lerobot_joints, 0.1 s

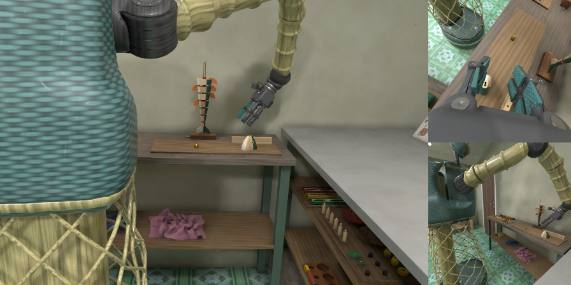R joints 124 50 3 80 -4 -67 -136, 677 -556 137, -15 62 -77, 97 24 0, 49. Torso joints 721. Base. Camera -826 -316 463, 96 -7 -28, -6 -100 3
{"j1.pos": 124.1, "j2.pos": 50.0, "j3.pos": 3.1, "j4.pos": 79.6, "j5.pos": -3.9, "j6.pos": -66.7, "j7.pos": -136.1, "grip.pos": 44, "t1.pos": 720.8, "forward.pos": 0.0, "left.pos": 0.0, "turn_left.pos": 0.0}

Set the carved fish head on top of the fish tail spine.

{"j1.pos": 122.6, "j2.pos": 50.6, "j3.pos": 2.5, "j4.pos": 79.6, "j5.pos": -4.6, "j6.pos": -66.0, "j7.pos": -138.7, "grip.pos": 44, "t1.pos": 721.9, "forward.pos": 0.1, "left.pos": 0.0, "turn_left.pos": 0.0}
